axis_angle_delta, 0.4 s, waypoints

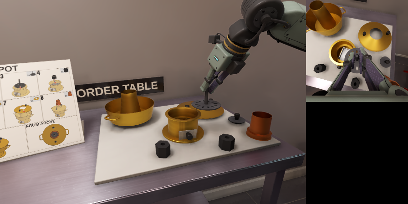R 672 55 183, 59 9 -81, 15 -99 0, 10. Camera 208 378 333, 90 -26 -34, -30 -95 -5

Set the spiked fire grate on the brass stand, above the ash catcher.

position: 2.6 6.3 -0.8; rotation: 0.01 -0.04 1.00 9.0; gripper: 0.0
